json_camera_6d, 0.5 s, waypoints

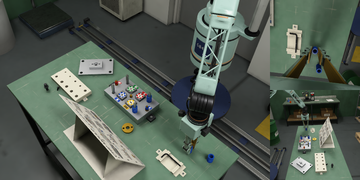R 260 267 1302, 2 66 75, 74 -52 44, 27. Base. Camera 1198, -1 -66 -75
{"arm": {"position": [0.260, 0.267, 1.302], "rotation": [-0.677, -0.545, 0.495, 0.736, -0.515, 0.439], "gripper": 0.027}, "base": [0.000, 0.000, 0.000]}

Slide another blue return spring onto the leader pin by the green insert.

{"arm": {"position": [0.258, 0.247, 1.282], "rotation": [-0.677, -0.545, 0.495, 0.736, -0.515, 0.440], "gripper": 0.000}, "base": [0.000, 0.000, 0.000]}
